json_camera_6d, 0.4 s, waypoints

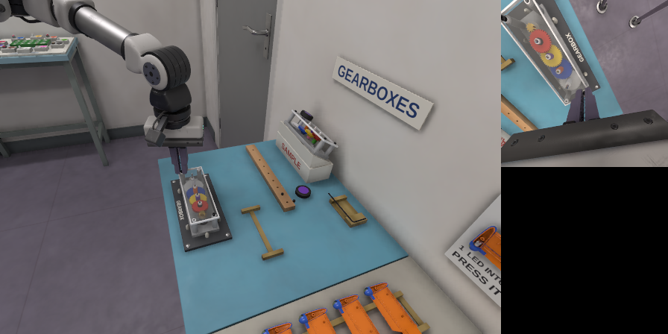R -159 1 587, -5 78 63, -99 1 -10, 4. Base. Camera 444, 5 -78 -63
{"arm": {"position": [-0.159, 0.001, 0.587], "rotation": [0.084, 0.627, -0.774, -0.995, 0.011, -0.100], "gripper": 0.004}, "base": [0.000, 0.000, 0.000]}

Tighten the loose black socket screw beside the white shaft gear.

{"arm": {"position": [-0.160, 0.001, 0.587], "rotation": [0.077, 0.627, -0.775, -0.996, 0.006, -0.094], "gripper": 0.015}, "base": [0.000, 0.000, 0.000]}
